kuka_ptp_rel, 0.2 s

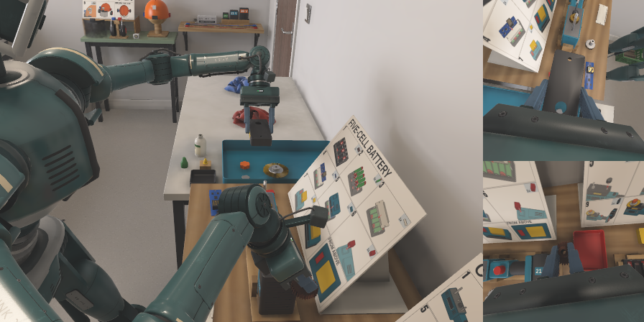R joints 72 44 -74 110 -129 78 55, 544 -158 1005, 56 8 -83, 16 -99 1, 17. L joints 75 62 -65 69 -66 94 -81, 507 368 1037, 0 -57 -82, -100 0 0, 57. Torso joints 430. Base. Camera 390 -604 1511, 6 86 -51, 100 -5 4

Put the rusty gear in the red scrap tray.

R: PTP_REL {A1 -3.07, A2 4.02, A3 -0.83, A4 -0.87, A5 -2.98, A6 -3.65, A7 1.33}
R: GRIP(0.2)
L: PTP_REL {A1 -0.11, A2 0.00, A3 -0.02, A4 -0.01, A5 0.00, A6 -0.10, A7 -0.09}
L: GRIP(46.9)
SET_torso({t1 1.0})
